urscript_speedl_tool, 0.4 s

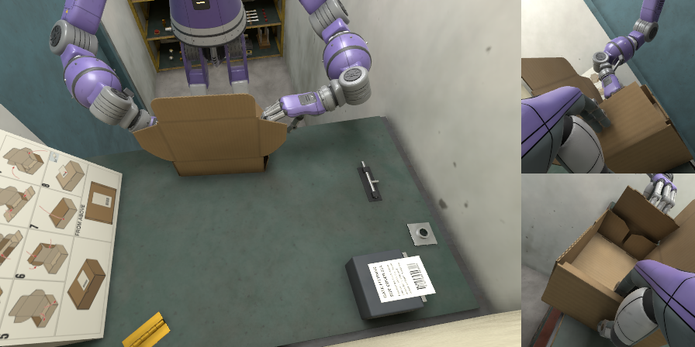R -255 660 497, 2 100 0, 100 -2 0, 3, tips 16 40 122, 19 58 124, 4 59 123, -12 60 120. L 28 588 518, -49 87 -9, 85 50 16, 70, tips 15 -4 124, 20 -89 125, 4 -89 125, -12 -90 121. Base. Camera 1557, -2 85 53, 100 3 0

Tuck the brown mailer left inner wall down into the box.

speedl(in_tool([0.000, 0.000, 0.000, 0.00, 0.00, 0.00]), a=5) # right
rq_move(255) # right
set_thumb([-0.001, 0.000, 0.002]) # right
set_index([0.002, 0.002, 0.003]) # right
set_middle([0.000, 0.000, 0.000]) # right
set_ring([0.000, 0.000, 0.000]) # right
speedl(in_tool([0.008, -0.067, 0.081, 0.52, 0.08, 0.11]), a=5) # left
rq_move(68) # left
set_thumb([0.000, 0.000, 0.000]) # left
set_index([0.001, 0.002, 0.003]) # left
set_middle([0.000, 0.000, 0.000]) # left
set_ring([0.000, 0.000, 0.000]) # left
set_base([0.000, 0.000, 0.000])
